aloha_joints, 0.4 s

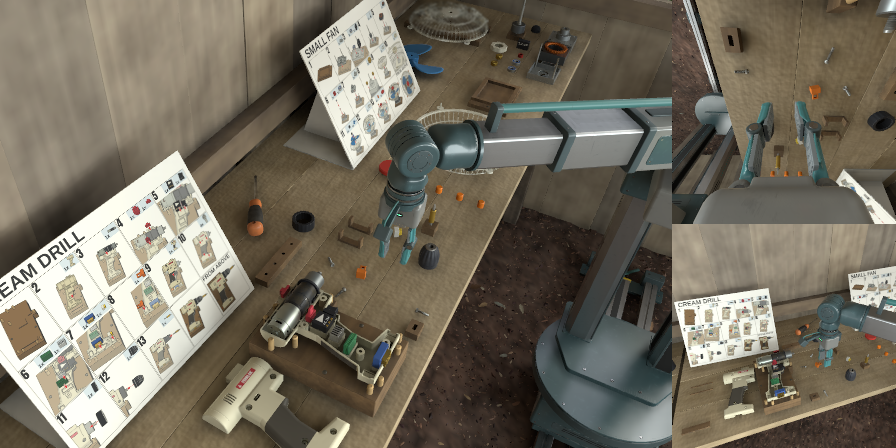R joints 47 95 131 131 0 -94 -51, 542 -527 106, 0 -1 -100, 8 -100 1, 28. Torso joints 607. Base. Camera 1345 -275 920, -67 -31 -67, -46 89 5
[0.819, 1.650, 0.131, 0.131, -0.002, -1.643, -0.899, 0.29, 0.607, 0.000, 0.000, 0.000]

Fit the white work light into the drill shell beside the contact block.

[0.946, 1.648, 0.114, 0.114, -0.003, -1.642, -0.325, 0.29, 0.607, 0.000, 0.000, 0.000]
